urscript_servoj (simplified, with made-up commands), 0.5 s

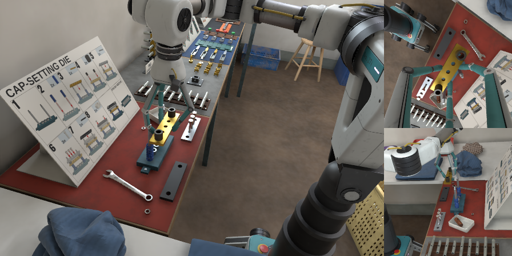R joints 94 25 -86 95 -90 94 -109, 492 11 152, 0 0 -100, 100 0 0, 49, tips 0 -22 198, 27 23 200, -27 23 199. Torso joints 313. Base. Camera 313 575 597, 15 -79 -60, -96 -25 9
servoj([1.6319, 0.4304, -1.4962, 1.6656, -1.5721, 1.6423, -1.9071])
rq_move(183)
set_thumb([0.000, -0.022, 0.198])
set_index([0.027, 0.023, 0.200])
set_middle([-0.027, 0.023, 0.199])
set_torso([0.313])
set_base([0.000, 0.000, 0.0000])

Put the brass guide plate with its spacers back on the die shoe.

servoj([1.6490, 0.5126, -1.4806, 1.5748, -1.5635, 1.6653, -2.0793])
rq_move(205)
set_thumb([0.000, 0.003, 0.189])
set_index([0.027, 0.007, 0.198])
set_middle([-0.028, 0.008, 0.198])
set_base([0.000, 0.000, -0.0005])
